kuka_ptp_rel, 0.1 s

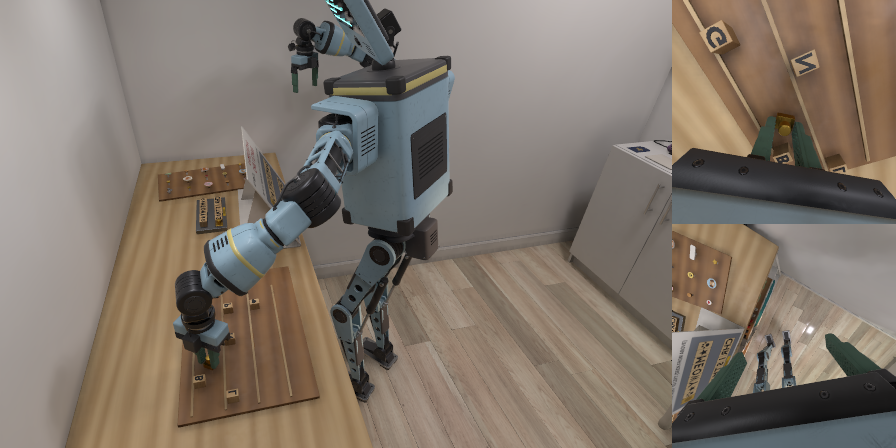R joints 108 34 -72 90 -84 111 -121, 480 -185 357, 0 0 -100, 0 -100 0, 110. L joints 97 120 -122 70 -74 57 -132, -6 785 34, 0 0 -100, -97 -24 0, 25. Torso joints 503. Base. Camera -605 1150 849, 47 -68 -56, -81 -58 2

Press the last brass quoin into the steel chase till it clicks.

L: GRIP(0.0)
